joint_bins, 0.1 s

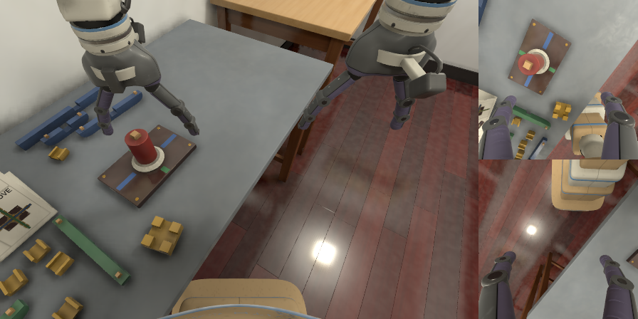R joints 142 19 -115 105 -71 41 84, 369 -177 203, 0 0 -100, 0 100 0, 126, tips 0 -74 146, 0 74 147. L joints 136 15 -113 102 -71 37 -95, 380 153 176, 0 0 -100, 0 -100 0, 126, tips 0 75 146, 0 -74 147. Torso joints 368. Base. Head 0 54. Camera 109 0 466, 58 0 -82, 0 -100 0

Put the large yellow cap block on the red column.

128 128 128 128 128 128 128 255 128 128 128 128 128 128 127 129 129 131 128 127 133 242 128 123 128 128 133 128 128 128 128 128 128 128
